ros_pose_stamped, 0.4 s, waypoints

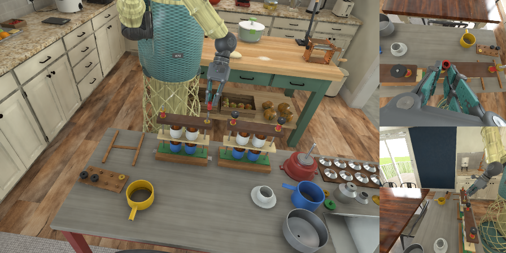R 630 75 1161, 47 -26 -84, -54 -84 -4, 16. Camera 1343 -193 1674, -73 19 -66, 19 98 7
pose: {position: {x: 0.6297, y: 0.0748, z: 1.1614}, orientation: {x: 0.920, y: -0.277, z: 0.273, w: 0.058}}
gripper: {position: 0.0161}

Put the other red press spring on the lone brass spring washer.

pose: {position: {x: 0.6342, y: 0.0713, z: 1.1468}, orientation: {x: 0.919, y: -0.279, z: 0.272, w: 0.054}}
gripper: {position: 0.0109}
